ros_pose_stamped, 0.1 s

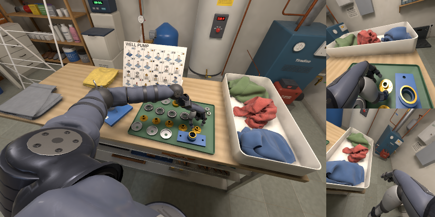R 516 -325 274, 0 0 -100, 100 0 0, 96, tips 15 -12 123, 21 106 124, 4 106 125, -13 107 122, -28 104 102. L 537 132 37, -23 -29 -93, -78 63 0, 25, tips 15 -19 124, 15 -74 126, 6 -44 74, -10 -41 66, -22 -39 60. Base. Head 36 47. Camera 115 47 585, 55 40 -73, 59 -81 0
right_pose: {position: {x: 0.5163, y: -0.3251, z: 0.2738}, orientation: {x: -0.707, y: -0.707, z: 0.000, w: 0.001}}
right_gripper: {position: 0.0960}
right_thumb: {thumb_x: 0.0149, thumb_y: -0.0120, thumb_z: 0.1231}
right_index: {index_x: 0.0211, index_y: 0.1056, index_z: 0.1242}
right_middle: {middle_x: 0.0039, middle_y: 0.1063, middle_z: 0.1253}
right_ring: {ring_x: -0.0125, ring_y: 0.1067, ring_z: 0.1216}
right_little: {little_x: -0.0282, little_y: 0.1043, little_z: 0.1022}
left_pose: {position: {x: 0.5374, y: 0.1325, z: 0.0371}, orientation: {x: 0.421, y: -0.887, z: 0.083, w: 0.172}}
left_gripper: {position: 0.0252}
left_thumb: {thumb_x: 0.0152, thumb_y: -0.0186, thumb_z: 0.1244}
left_index: {index_x: 0.0152, index_y: -0.0742, index_z: 0.1256}
left_middle: {middle_x: 0.0061, middle_y: -0.0436, middle_z: 0.0741}
left_ring: {ring_x: -0.0096, ring_y: -0.0406, ring_z: 0.0657}
left_little: {little_x: -0.0217, little_y: -0.0394, little_z: 0.0595}
base: {forward: 0.0000, left: 0.0000, turn_left: 0.000}
head: {pan: 0.627, tilt: 0.822}

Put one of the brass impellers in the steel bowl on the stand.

right_pose: {position: {x: 0.5164, y: -0.3252, z: 0.2738}, orientation: {x: -0.707, y: -0.707, z: 0.000, w: 0.001}}
left_pose: {position: {x: 0.5340, y: 0.1280, z: 0.0272}, orientation: {x: 0.421, y: -0.887, z: 0.084, w: 0.172}}
left_gripper: {position: 0.0207}
left_thumb: {thumb_x: 0.0152, thumb_y: -0.0212, thumb_z: 0.1244}
left_index: {index_x: 0.0152, index_y: -0.0701, index_z: 0.1256}
left_middle: {middle_x: 0.0061, middle_y: -0.0431, middle_z: 0.0737}
left_ring: {ring_x: -0.0096, ring_y: -0.0406, ring_z: 0.0653}
left_little: {little_x: -0.0215, little_y: -0.0394, little_z: 0.0596}
head: {pan: 0.626, tilt: 0.822}
